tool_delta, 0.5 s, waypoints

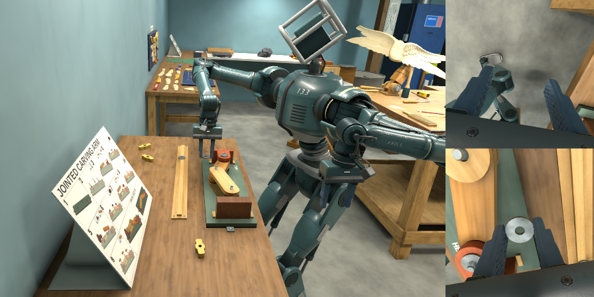R -32 529 1221, 0 100 1, -100 0 -8, 30. L 343 474 811, 0 100 0, -99 0 -14, 60. Base. Camera 631, 2 38 93, 100 -6 0

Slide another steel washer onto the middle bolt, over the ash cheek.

R564472484500500500471 L500500500 B500500500
